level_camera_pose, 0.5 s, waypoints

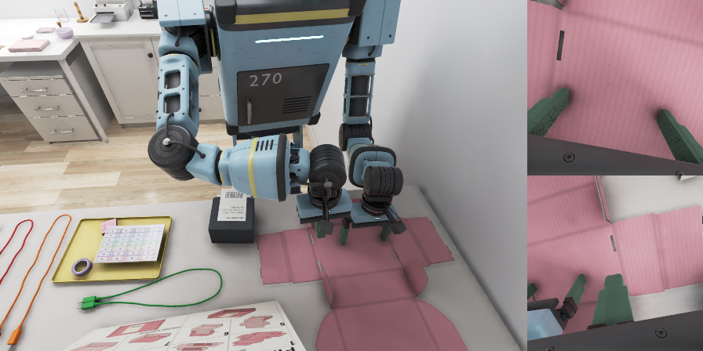R 146 575 339, 10 99 -9, -99 9 -12, 0. L 290 676 379, 2 98 -18, -99 0 -12, 110. Base. Camera 693, 1 74 67, 100 -1 0
R536644335510599491401509488000 L572669345502598482401500488110 B500500500

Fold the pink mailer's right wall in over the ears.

R540646306511597479401508487000 L572672345502599483401500489110
